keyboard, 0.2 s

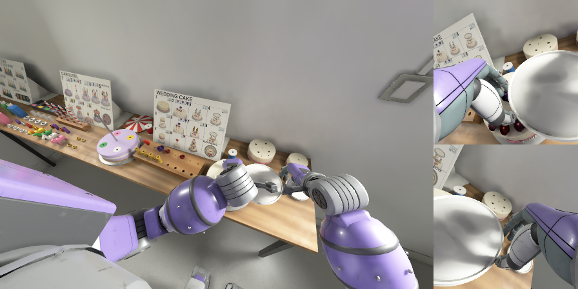R 235 473 236, -9 99 5, 24 -3 97, 38, tips 14 20 124, 23 74 126, 6 73 125, -10 40 66. L 72 474 252, 10 99 3, 4 3 -100, 39, tips 14 -20 124, 24 -73 126, 6 -73 125, -10 -40 66. Base. Head 20 48. Camera 636, 0 74 67, 100 0 0

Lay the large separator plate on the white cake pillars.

R> a32 r2 w22 x1 thumb 0 0 -1 index 2 -1 -1 L> a32 w23 x3
